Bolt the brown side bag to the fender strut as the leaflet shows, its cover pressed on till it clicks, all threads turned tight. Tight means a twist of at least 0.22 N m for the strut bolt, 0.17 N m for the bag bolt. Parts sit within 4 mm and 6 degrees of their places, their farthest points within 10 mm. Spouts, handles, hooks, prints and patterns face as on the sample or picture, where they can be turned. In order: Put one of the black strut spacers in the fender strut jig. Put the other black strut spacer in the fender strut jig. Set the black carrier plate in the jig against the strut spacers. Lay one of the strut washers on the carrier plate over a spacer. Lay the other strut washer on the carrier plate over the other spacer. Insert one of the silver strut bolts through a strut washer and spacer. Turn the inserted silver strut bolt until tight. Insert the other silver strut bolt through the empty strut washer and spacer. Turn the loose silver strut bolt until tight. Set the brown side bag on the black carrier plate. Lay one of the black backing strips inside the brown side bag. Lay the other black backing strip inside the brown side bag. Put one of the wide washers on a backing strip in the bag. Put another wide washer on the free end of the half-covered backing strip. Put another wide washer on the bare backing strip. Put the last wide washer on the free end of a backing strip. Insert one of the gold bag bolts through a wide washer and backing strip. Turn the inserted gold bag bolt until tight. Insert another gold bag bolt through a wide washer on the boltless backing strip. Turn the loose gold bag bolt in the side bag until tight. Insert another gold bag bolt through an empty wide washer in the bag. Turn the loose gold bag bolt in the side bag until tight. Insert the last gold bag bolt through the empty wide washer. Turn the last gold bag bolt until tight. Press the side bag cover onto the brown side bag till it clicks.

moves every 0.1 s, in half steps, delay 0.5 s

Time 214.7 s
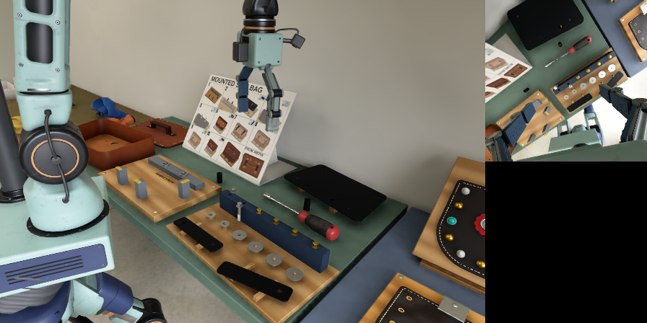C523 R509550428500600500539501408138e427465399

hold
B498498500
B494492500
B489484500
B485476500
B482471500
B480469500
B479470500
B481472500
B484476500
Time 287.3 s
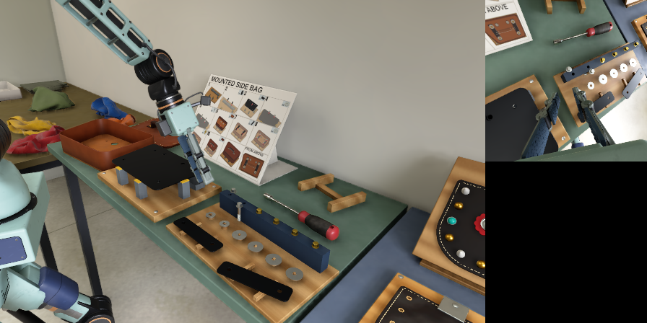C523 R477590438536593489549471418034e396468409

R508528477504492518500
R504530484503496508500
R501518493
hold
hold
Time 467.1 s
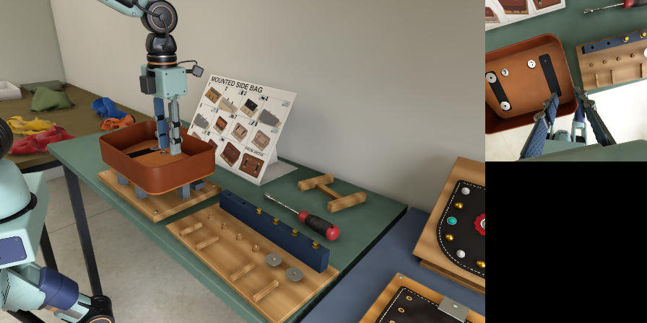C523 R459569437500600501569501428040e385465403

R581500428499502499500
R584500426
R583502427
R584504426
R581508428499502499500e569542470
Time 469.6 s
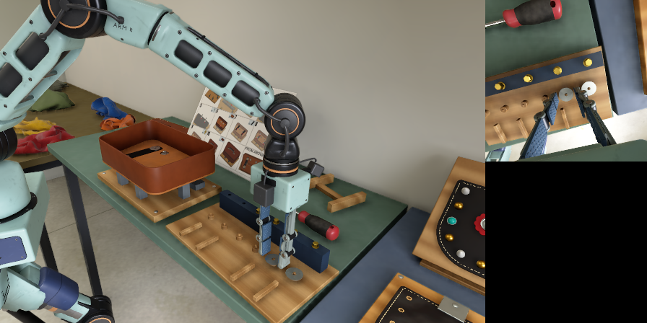C523 R519605386500600501567500426040e441495392

hold
hold
hold
hold
R500500500500500500496
hold
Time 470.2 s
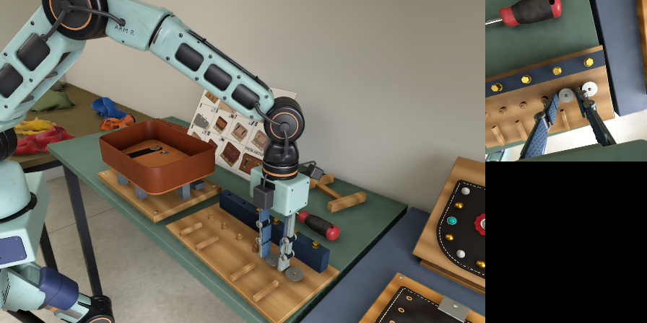C523 R519606385500600501567500425037e441495392

hold
R500478500
R500454500
R500424500
R499406501
R497394503
R494396509
R486412523501498501500
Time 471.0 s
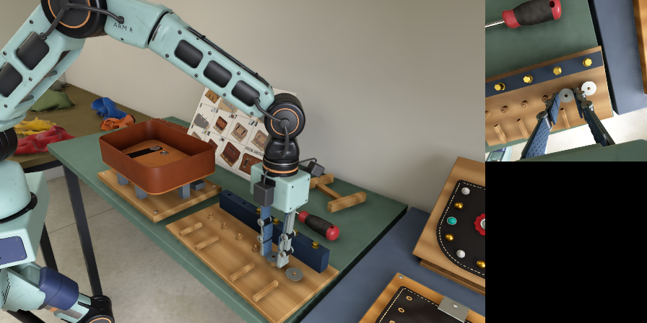C523 R519605386500600501567500425033e440494392

R475432540
R460458561
R447478580
R442490588500498500500
R439496591
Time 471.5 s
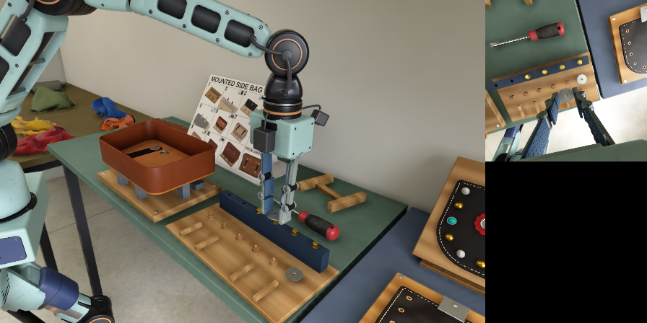C523 R518577387501600501567500426033e433487393

R437500593501498501500
R437500593
R439500591499498501500
R440500593
R439500594501498501500
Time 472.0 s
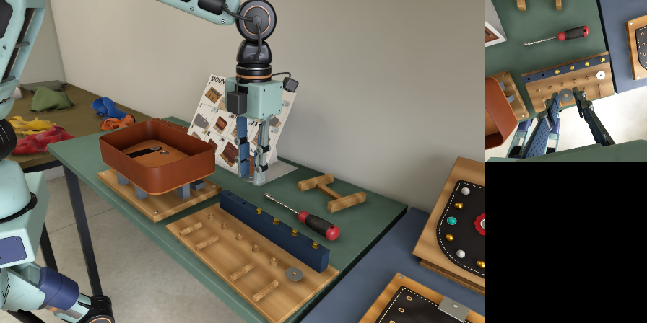C523 R505568406501600501568500427033e421478399

R437500593501496501500
R439500591
R439502594
R440508590501498501500
R447514580
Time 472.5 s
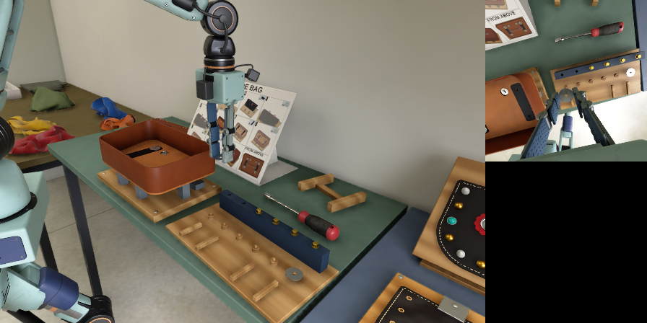C523 R488569432500600500569500428033e409472406

R460530561
R475546537
R489564517
R496574504
R500562500
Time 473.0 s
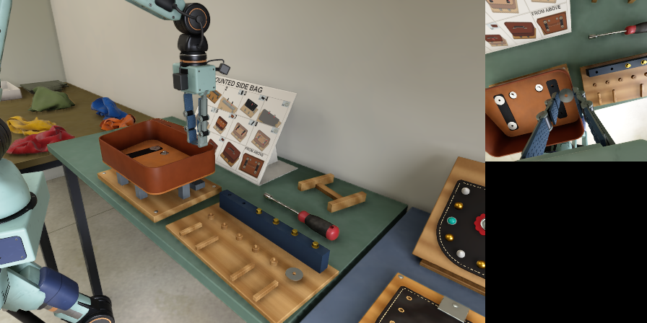C523 R472569454500600500571500429033e401470411

R501542499
R501520499
hold
hold
R500506500
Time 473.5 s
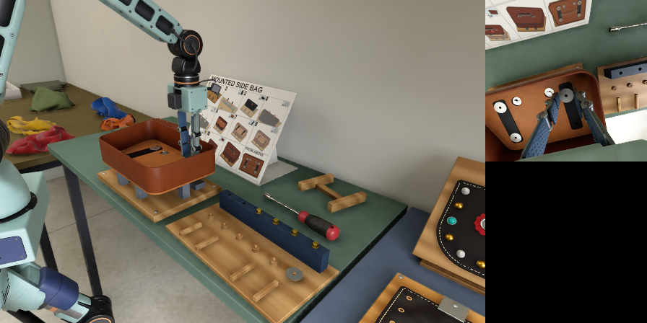C523 R466585464499600500571501429033e405472416

R500510500
R499508499
hold
R500500500
hold
R500500500500498500510
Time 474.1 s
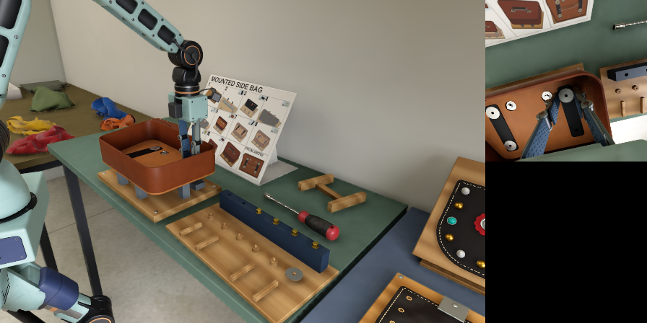C523 R466589463500600501571501429033e408473417

R500500500500498500507
R500500500500500500500
hold
hold
hold
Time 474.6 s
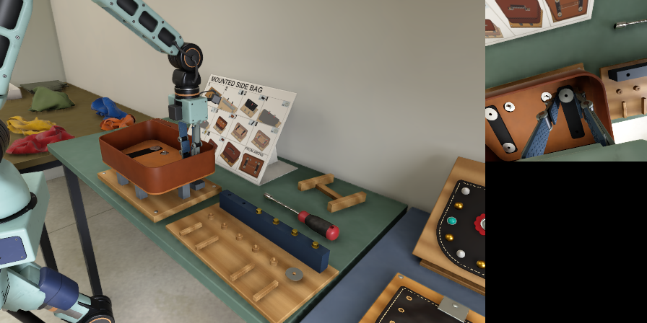C523 R466591463500600500571501429033e408473417

R500480500
R500458500
R500432500
R503416497
R510412484
R519426472
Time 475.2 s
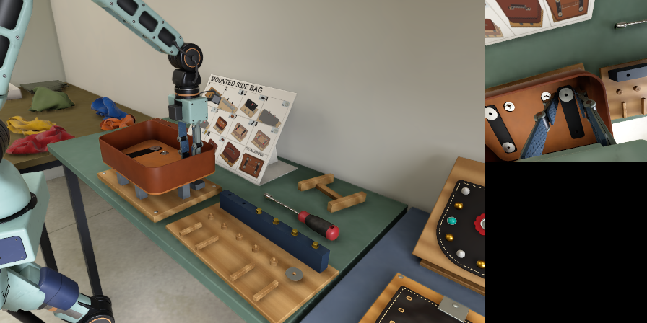C523 R466591463500600500571501430040e408473417

R533446454
R545464437500502500500
R553484423
R559496417
R561500414499502501500
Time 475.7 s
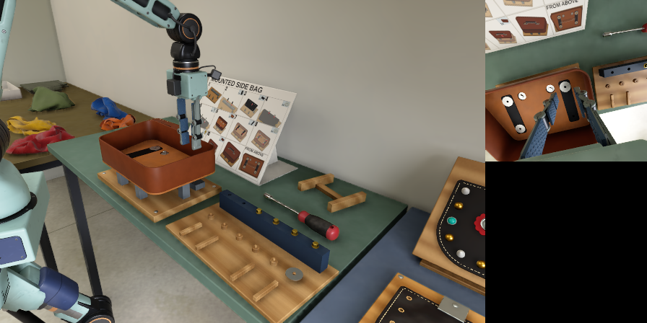C523 R467572462500600501571500430040e401470413

R558500415
R561502412499502499500
R561502412
R558500415499502499500
R560500413
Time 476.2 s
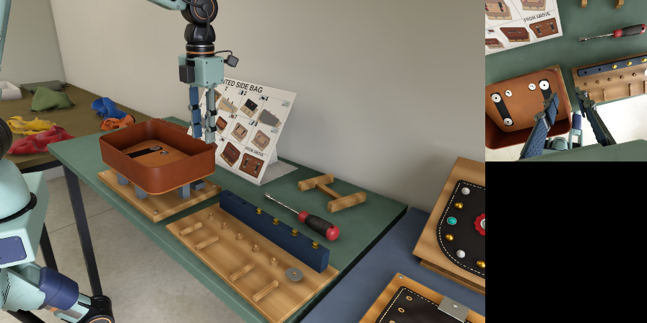C523 R479563444500600501571501429040e402470408

R563500413499502499500
R561500414
R560500416500502500500
R558500415
R560502413500502497500
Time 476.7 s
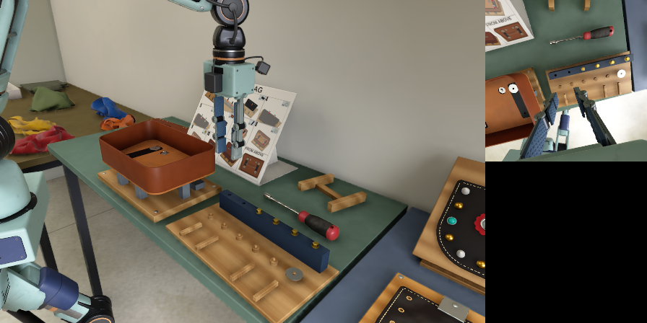C523 R496563421500600501569501428040e412473404

R560504416500502497500
R553514423499502499500
R549528430
R536550449
R525570466
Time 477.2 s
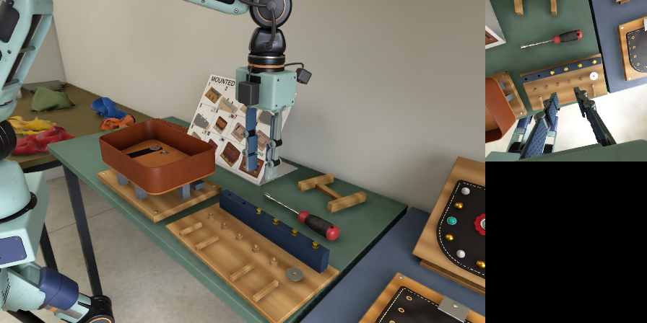C523 R512563397499600501568501427040e426481398

R513586484
R506600494
R500598500
R499590501
R500568500
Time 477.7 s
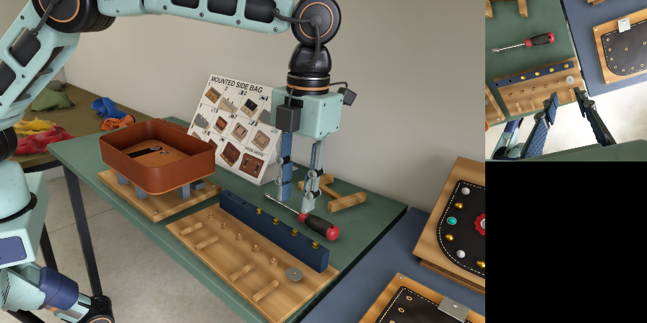C523 R526570378500600501567501426040e440494389

R500546500
R500522500
R500506500
hold
hold
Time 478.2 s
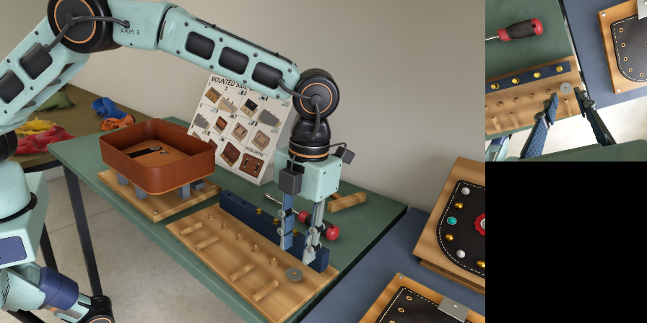C523 R528593375500600501567501426040e445500388

R500512500
R499524501
R499524501
R500518500
hold
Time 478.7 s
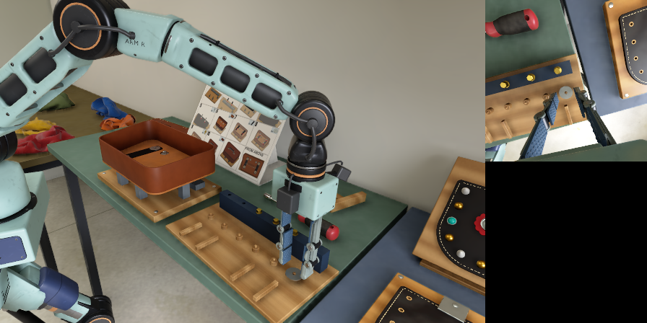C523 R528601375500600501567500426040e446502388

hold
hold
R500500500500502500490
hold
hold
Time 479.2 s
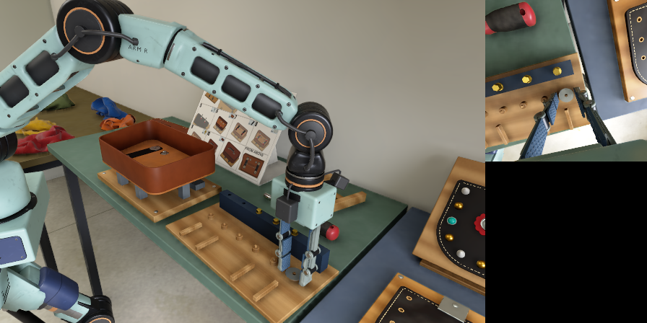C523 R528606376500600501567500426040e447503388

hold
hold
hold
R500478500
R500454500
R500424500
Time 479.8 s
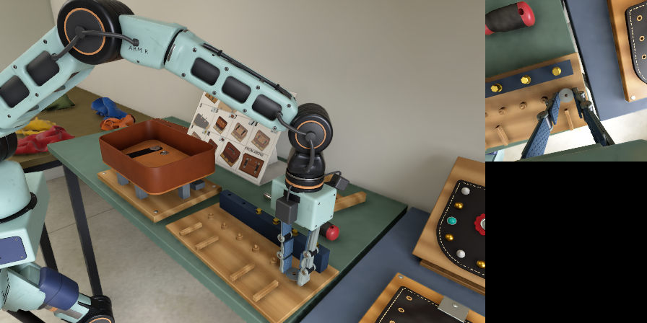C523 R528606375500600501567500425031e447503388

R499406501
R497396503
R492396506
R480412517
R465430530
R444456549501498501500
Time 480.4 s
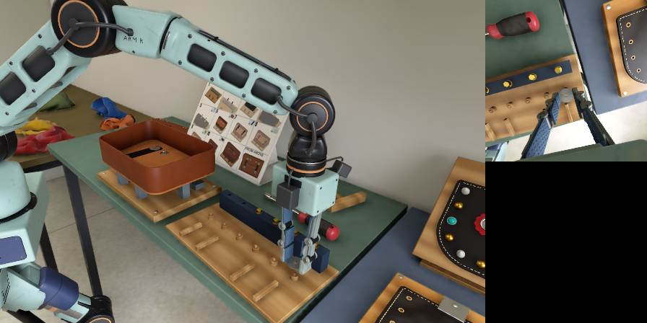C523 R528597375500600501567500425031e445500388

R430478560
R422492569500498500500
R417498573
R415498573500498503500
R416500572500498503500
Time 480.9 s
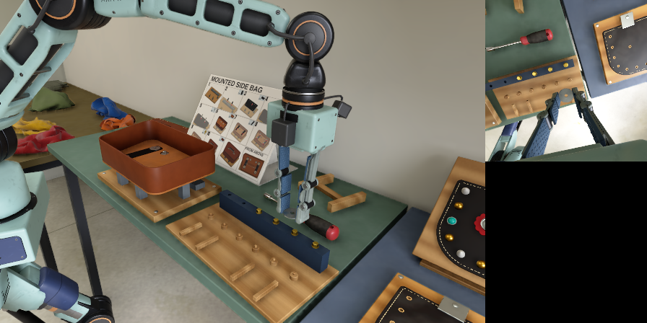C523 R523572379501600501567500426031e436490390

R417500573
R417498573501498501500
R416500572
R416500572501498501500
R417500573
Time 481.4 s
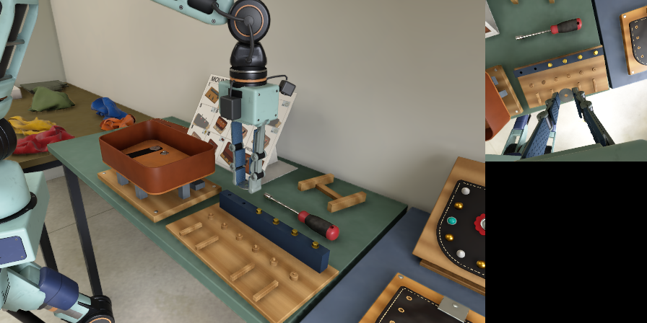C523 R502568398501600501568500427031e417475398

R416500572500498503500
R417500570500498503500
R419500572
R420506570501498501500
R426516564
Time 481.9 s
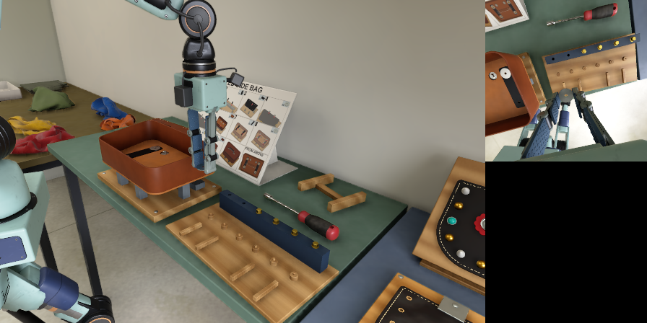C523 R478569418501600501569500428031e397467402

R444530549
R466546531
R485564513
R496574501
R500562500
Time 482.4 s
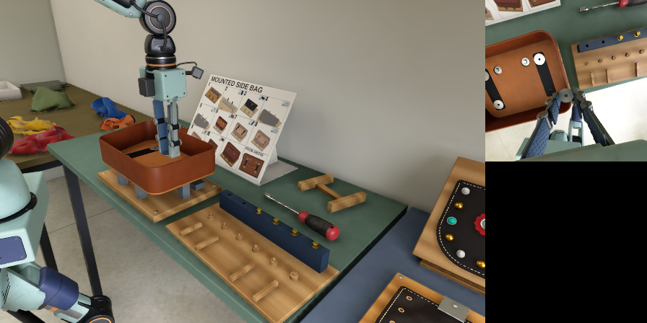C523 R458569435501600500570500429031e382465403

R500542500
R500520500
hold
hold
hold
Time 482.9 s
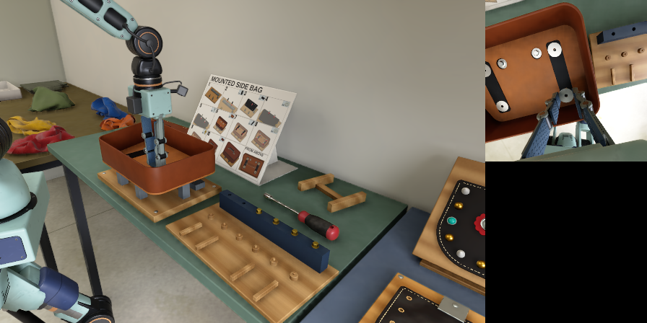C523 R447583444500600500571500429031e385465405

R500504500
R500510500
R500508500
hold
R500500500
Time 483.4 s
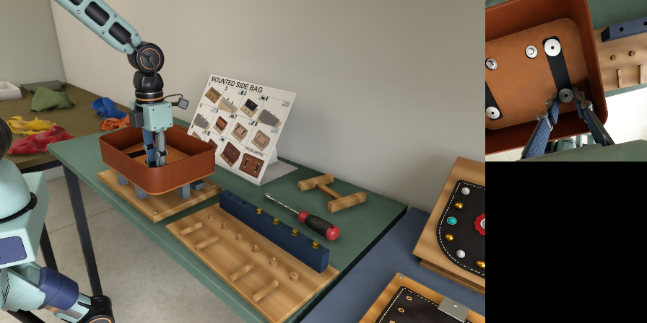C523 R447589444500600501571501429031e388466406

hold
R500500500500498500509
hold
hold
hold
hold
